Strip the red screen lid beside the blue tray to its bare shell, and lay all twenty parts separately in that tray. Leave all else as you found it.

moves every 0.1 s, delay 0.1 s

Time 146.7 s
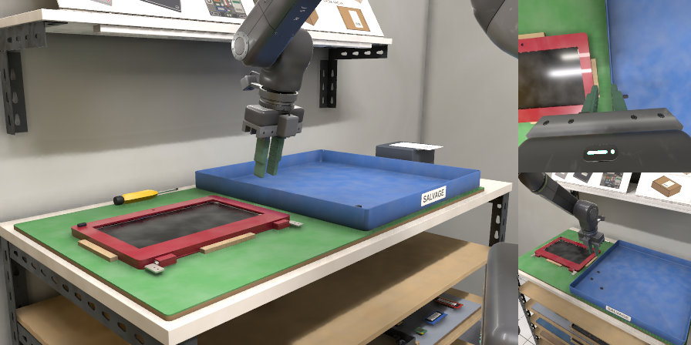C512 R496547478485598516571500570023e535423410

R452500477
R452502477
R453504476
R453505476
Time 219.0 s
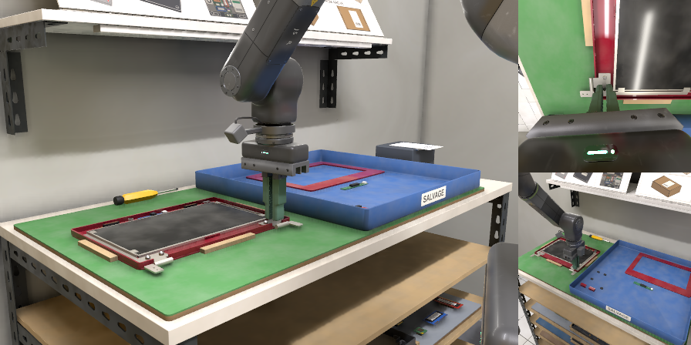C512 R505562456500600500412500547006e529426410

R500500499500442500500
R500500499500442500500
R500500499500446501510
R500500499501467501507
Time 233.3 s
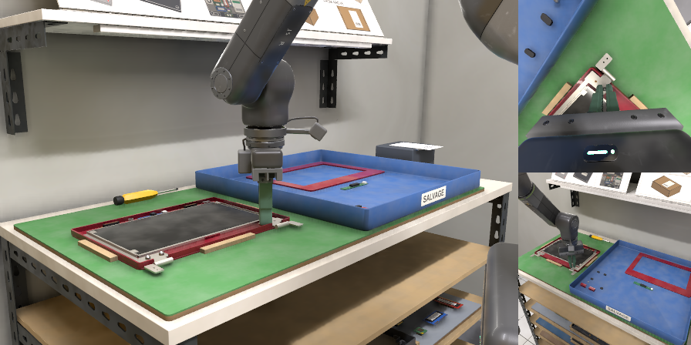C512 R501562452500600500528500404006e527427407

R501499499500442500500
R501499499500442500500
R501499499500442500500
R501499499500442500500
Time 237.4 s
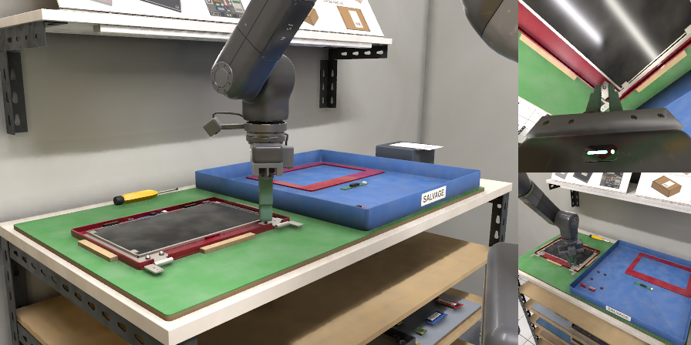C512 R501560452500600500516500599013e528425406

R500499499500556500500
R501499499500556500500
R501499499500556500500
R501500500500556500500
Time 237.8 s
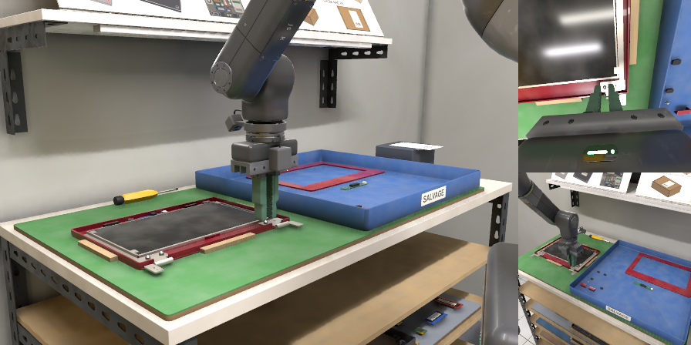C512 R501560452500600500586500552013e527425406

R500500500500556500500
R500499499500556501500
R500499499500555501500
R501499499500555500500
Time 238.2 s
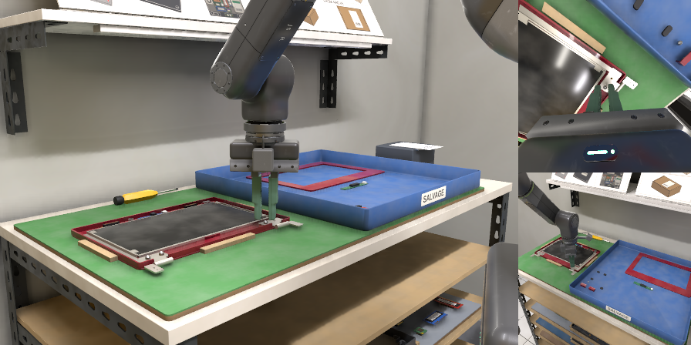C512 R501560452500600500595500469013e527425406

R501499499500556500500
R501499499500556500500
R501499499500556500500
R500500499500556500500
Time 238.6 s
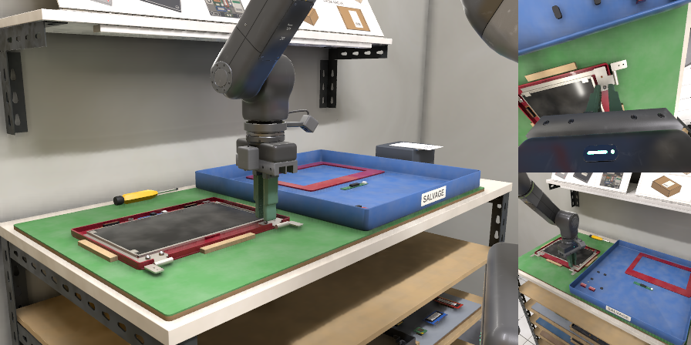C512 R501560452500600500539500408013e528425406

R500500499500556500500
R500499499501556500500
R501499500501552500500
R501502499500532500500
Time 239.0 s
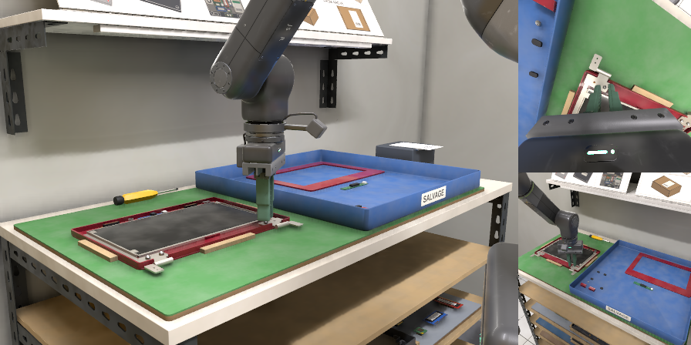C512 R501560452500600500458500409013e527425406

R500504499
R500504499
R501502499500500500487
hold
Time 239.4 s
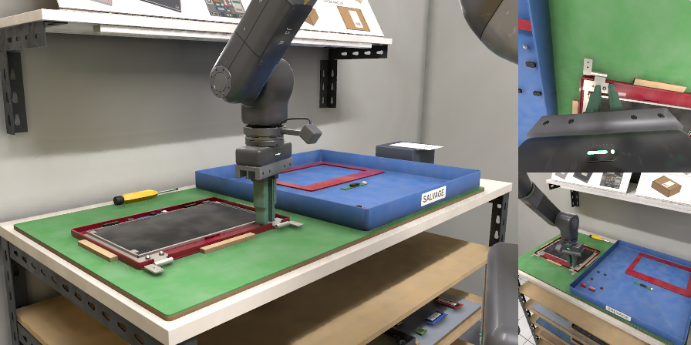C512 R501562452500600500449500414013e527427407

hold
hold
hold
hold
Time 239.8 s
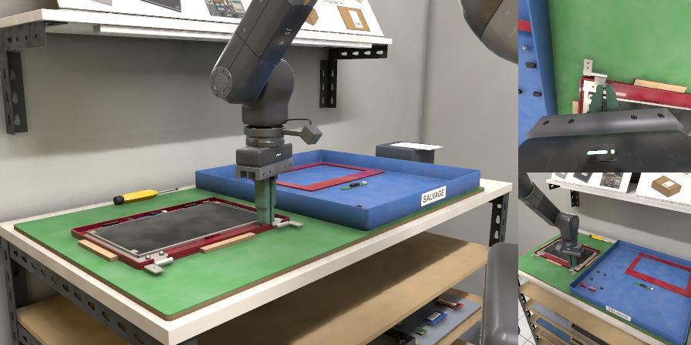C512 R501562452500600500449500414005e527427407

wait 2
R501499499500475501500
R501499499500450501500
R501499499500443500500
R501499499500443500500
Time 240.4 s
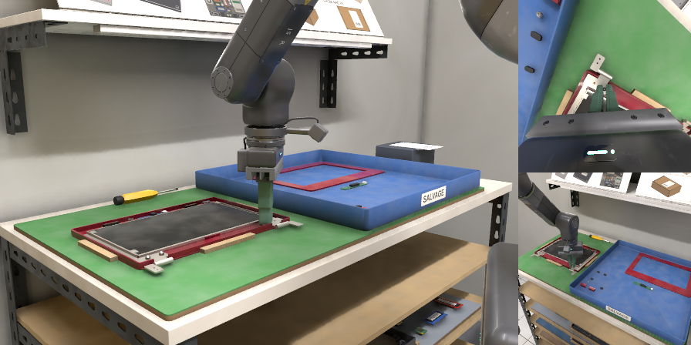C512 R501562452500600500506500400005e527426407

R501499499500442500500
R501499499500442500500
R501500499500442500500
R501500499500442500500
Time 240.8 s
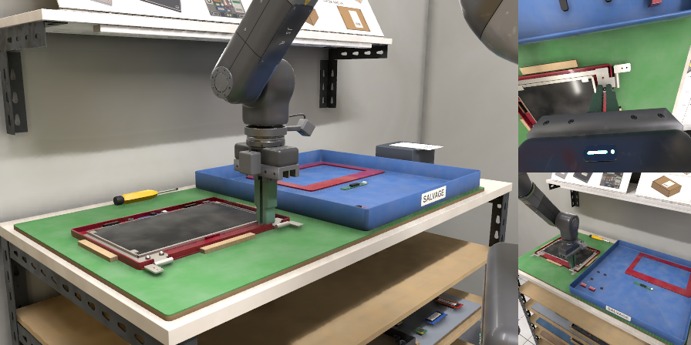C512 R501562452500600500581500442005e527426407

R501500499500442500500
R501500499500442500500
R501500499500442500500
R501500499500442500500
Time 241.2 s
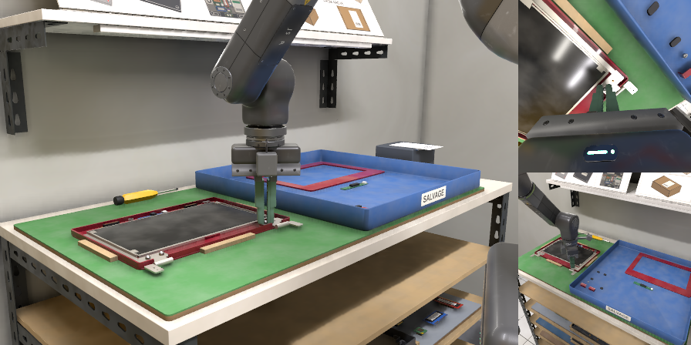C512 R501562452500600500596500527005e527426407

R501500499500442500500
R501500499500442500500
R501500499500443500500
R501500499500443500500
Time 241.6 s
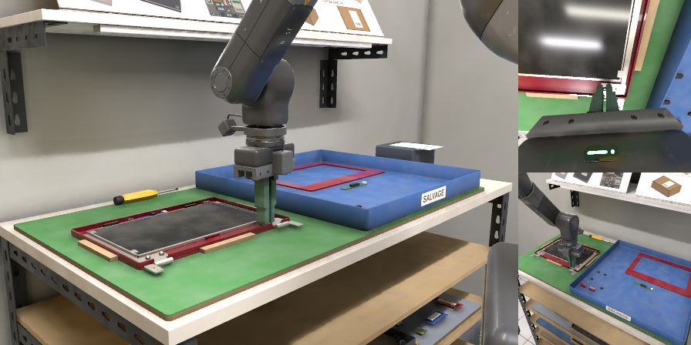C512 R501562452500600500540500592005e527426407

R501500499500442500500
R501500499500442500500
R501500499500442500500
R501500499500442500500
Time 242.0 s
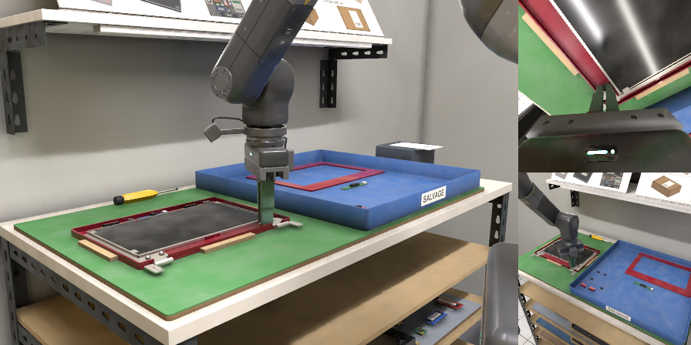C512 R501562452500600500454500589005e527426407

R501500499500442500500
R501500499500442500500
R501500499500442500500
R501500499500442500500
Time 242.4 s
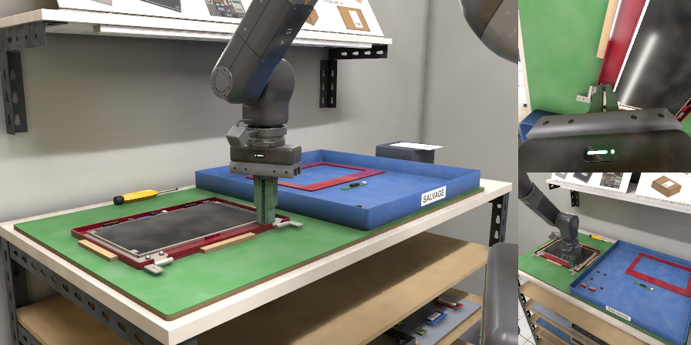C512 R501562452500600500402500520005e527426407

R500500499500442500500
R501500499500446500510
R501500499500467500508
R501500499500489500500
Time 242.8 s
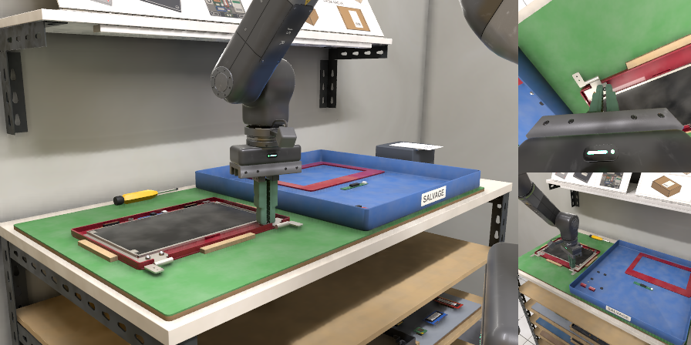C512 R501562452500600500413500450015e527426407

hold
hold
hold
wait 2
R500495500500511500500
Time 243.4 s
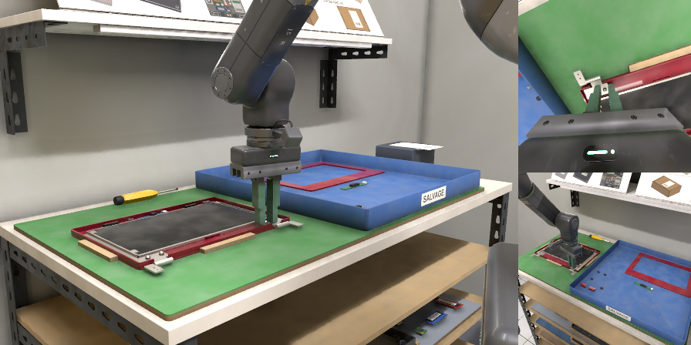C512 R501562452500600500414500449013e527426407

R500493500500524500500
R500495499500538500500
R500498499500550500500
R500499499500555500500
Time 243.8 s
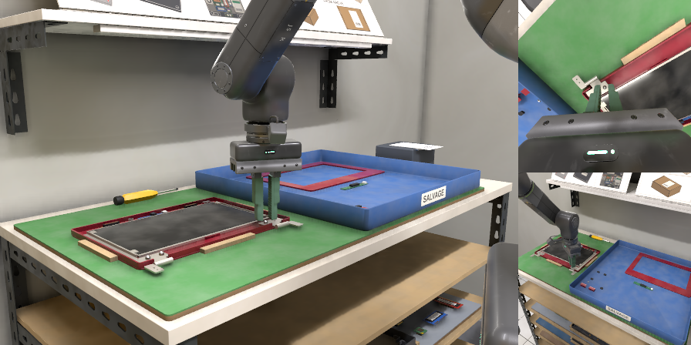C512 R501560452500600500400500491013e527426407

R500499499500556500500
R501499499500556500500
R501499499500556500500
R501499500500555500500
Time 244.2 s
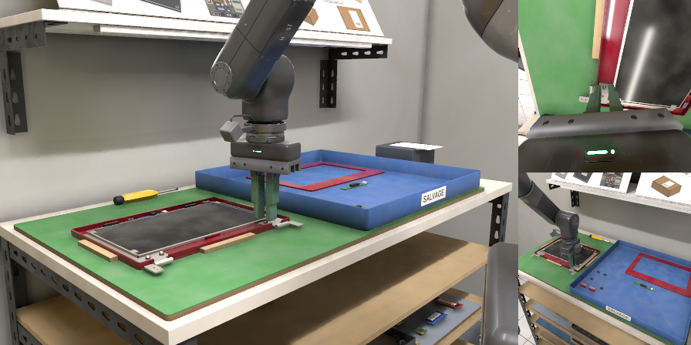C512 R501560452500600500428500570013e528425406

R500499500500555500500
R500499499500556500500
R501500499500556500500
R501499499500556500500
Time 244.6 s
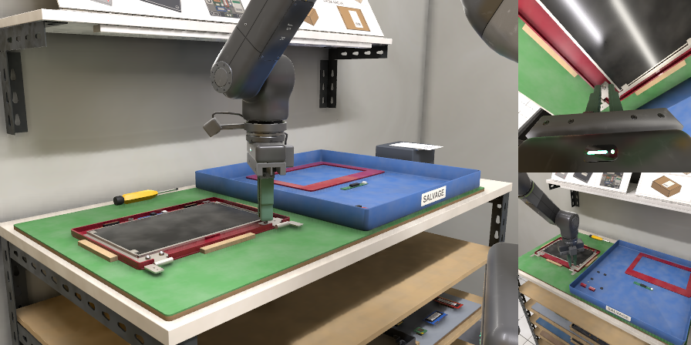C512 R501560452500600500506500600013e528425406

R501499499500556500500
R500499499500556500500
R500500499500556500500
R500500499500556500500
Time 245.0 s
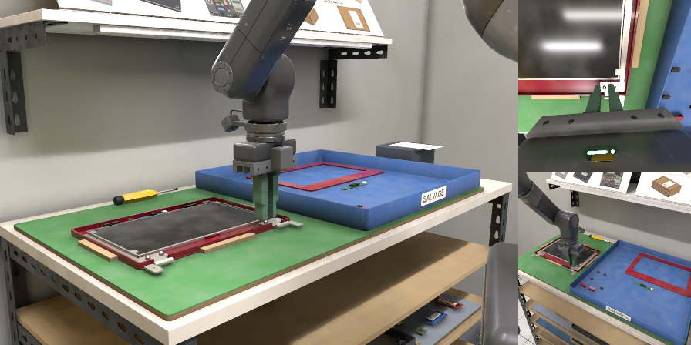C512 R501560452500600500580500561013e527425406

R501499499500555500500
R501499499500555500500
R501499499500556500500
R500499499500556500500
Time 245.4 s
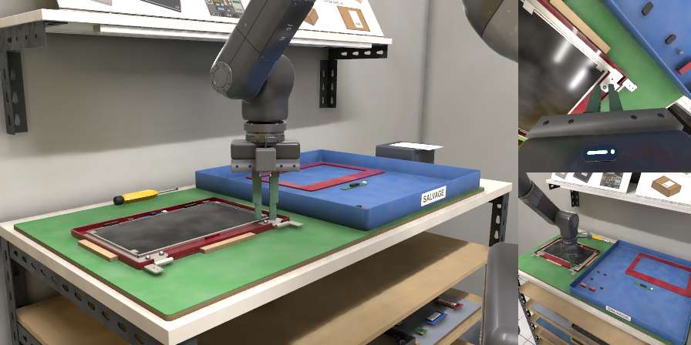C512 R501560452500600500598500480013e527425406

R500499499500556500500
R500500499500556501500
R501500500501556501500
R501499500500556500500
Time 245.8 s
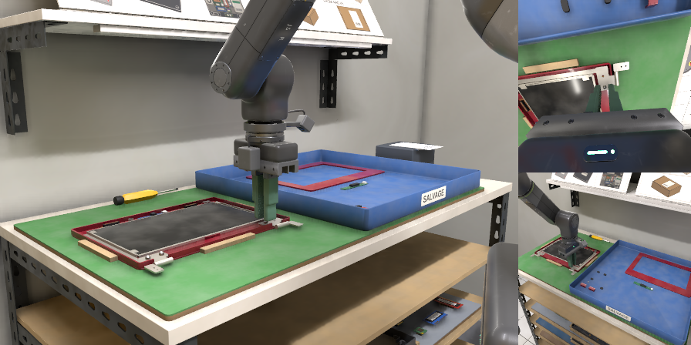C512 R501560452500600500548500412013e527425406

R500499499500556500500
R500499499500556500500
R501499499500551500500
R501502499500532500500
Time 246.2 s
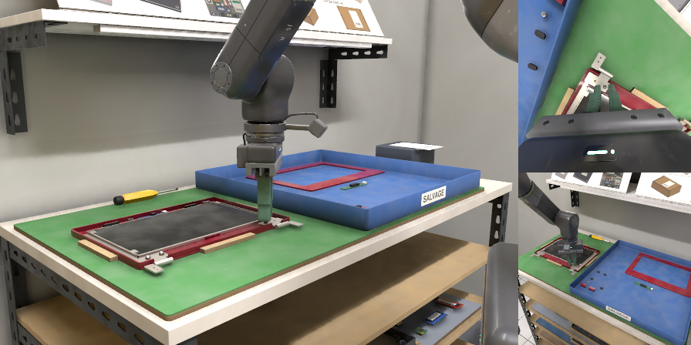C512 R501560452500600500466500406013e528425406

R501504499
R501503499
R501502499500500500487
hold
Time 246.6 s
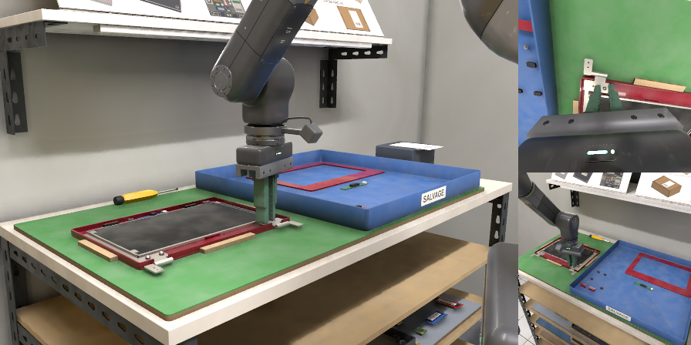C512 R501562452500600500449500414013e527426407

hold
hold
hold
hold
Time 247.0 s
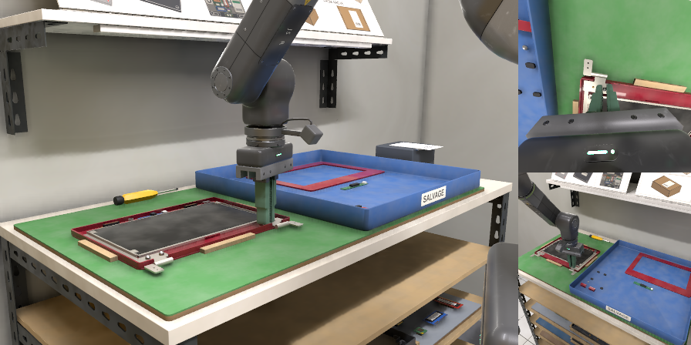C512 R501562452500600500449500414006e527426407

hold
hold
R500499499501475500500
R500499499501450500500
R500499499500443500500
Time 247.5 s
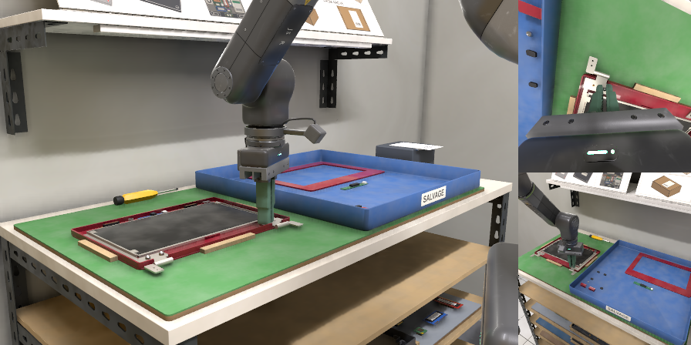C512 R501562452500600500484500401006e527426407

R500499499500443500500
R500499499500442500500
R500499499500442500500
R500499499500442500500
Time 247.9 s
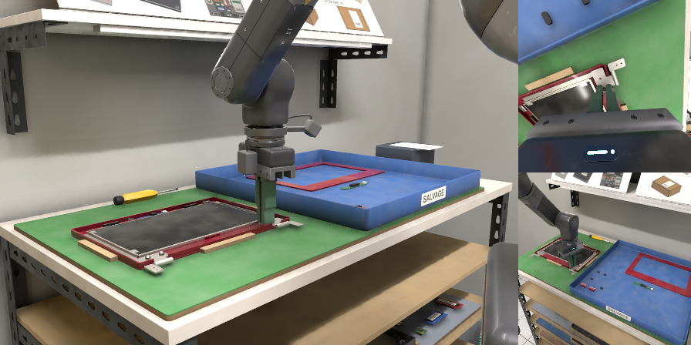C512 R501562452500600500566500425006e527426407

R500499499500442500500
R500499499500442500500
R501499499500442500500
R501499499500442500500
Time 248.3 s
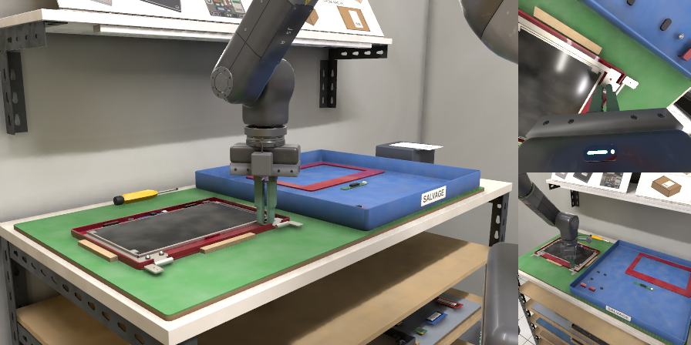C512 R501562452500600500600500505006e527426407

R501499499500442500500
R501499499500442500500
R501499499500442500500
R501499499500442500500
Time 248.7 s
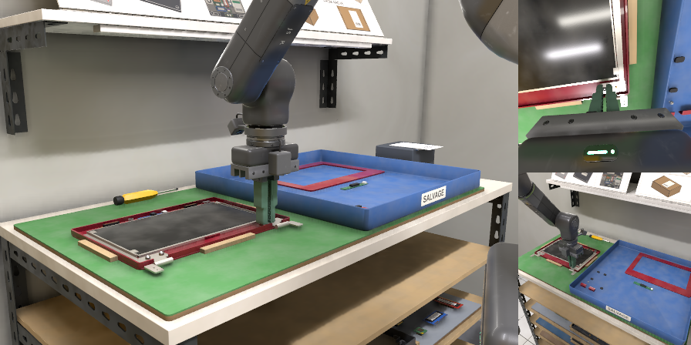C512 R501562452500600500559500581006e527426407

R501499499500442500500
R501499499500443500500
R501499499500443500500
R501499499501442500500
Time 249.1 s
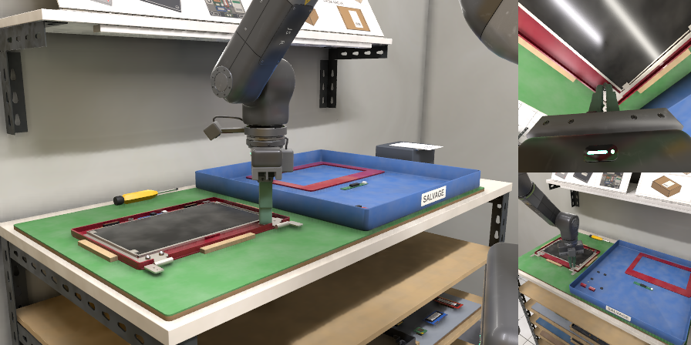C512 R501562452500600500475500597006e527426407

R501499499501442500500
R501499499500442500500
R501499499500442500500
R501499499500442500500
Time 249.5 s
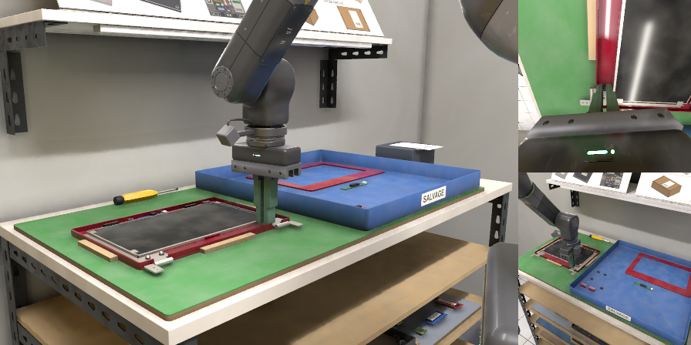C512 R501562452500600500409500542006e527426407

R501499499501442500500
R501499499501442500500
R500500499500446500510
R500500499500467500507
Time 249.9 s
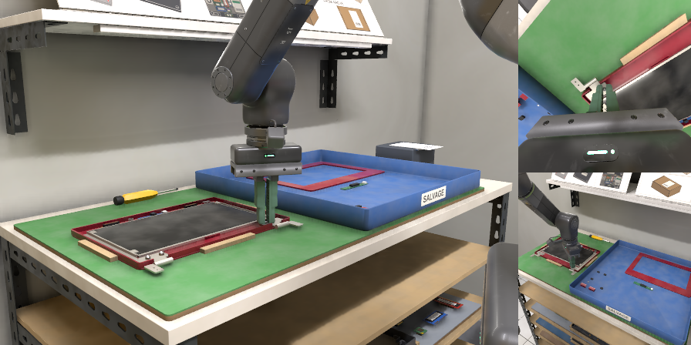C512 R501562452500600500409500458006e527426407

R500500499500489500500
R501500499500498500500
R501499500
hold
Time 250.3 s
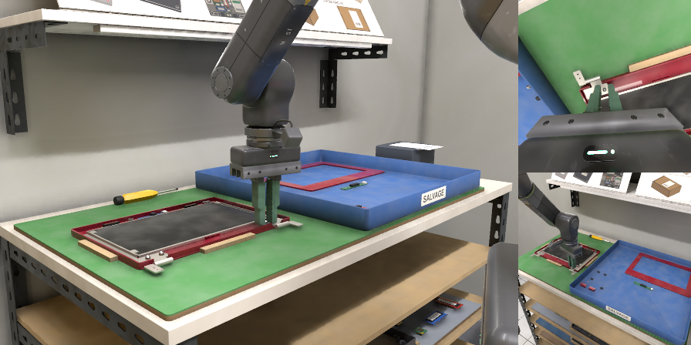C512 R501562452500600500414500448013e527426407

R500499499
hold
hold
R500496500500511500500
R500493500500524500500
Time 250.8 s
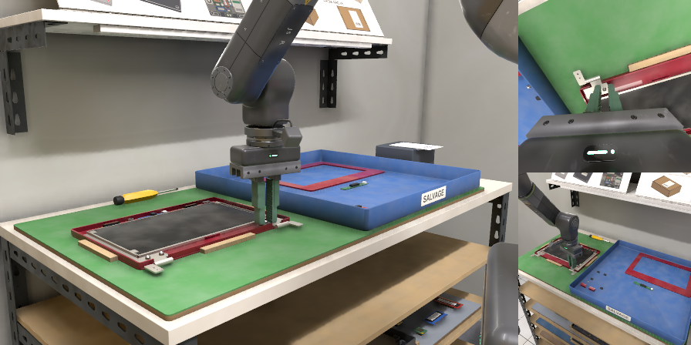C512 R501562452500600500411500455013e527426407

R501495499500538500500
R501498499500550500500
R500499499500555500500
R500499499500556500500
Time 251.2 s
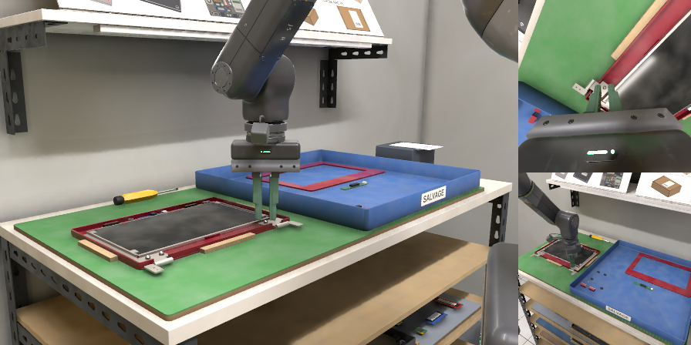C512 R501560452500600500403500523013e528425406

R501499499500556500500
R501499500500556500500
R500499500500556500500
R500499499500556500500
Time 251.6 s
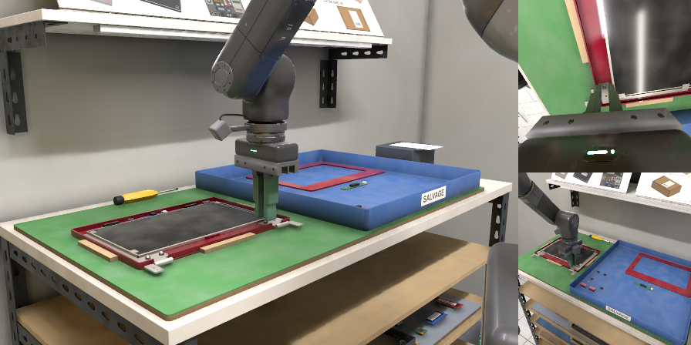C512 R501560452500600500454500589013e528425406

R501499499500556500500
R501499499500555500500
R501500499500555500500
R500500499500556500500
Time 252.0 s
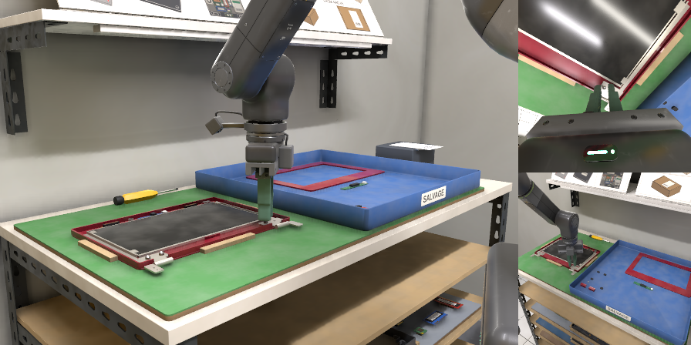C512 R501560452500600500537500593013e528425406

R500499499500556500500
R501499499500556500500
R501499499500556500500
R500499499500556500500
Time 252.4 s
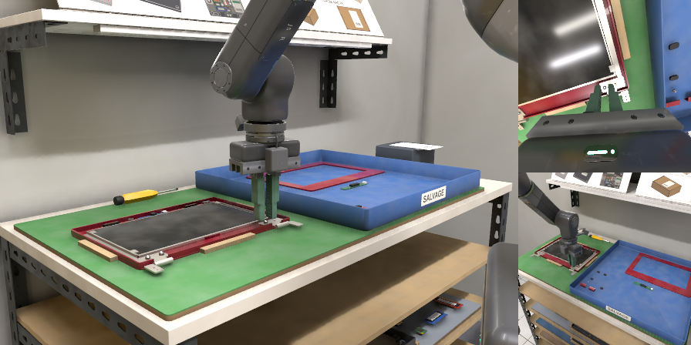C512 R501560452500600500595500532013e527425406

R500499499500556500500
R501500499500556501500
R501500500500556501500
R500499500500555500500
